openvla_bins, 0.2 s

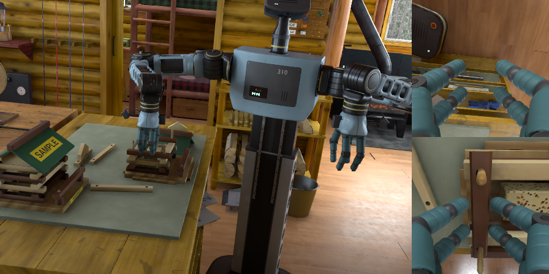R -192 40 1377, -8 94 33, 7 -32 94, 22, tips 18 -20 130, 19 19 130, -19 18 129, -19 -20 130. L 360 64 1080, -8 94 34, 2 34 -94, 32, tips 19 24 131, 19 -24 131, -19 -24 131, -19 24 131. Base. Camera 629, 8 -94 -34

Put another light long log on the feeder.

122 102 127 129 112 122 63 128 126 128 128 130 128 128 131 128 128 127 128 128 128 128 128 128 128 73 128 128 128 128 128 128 128 128 128 128 128 128 128 128 128
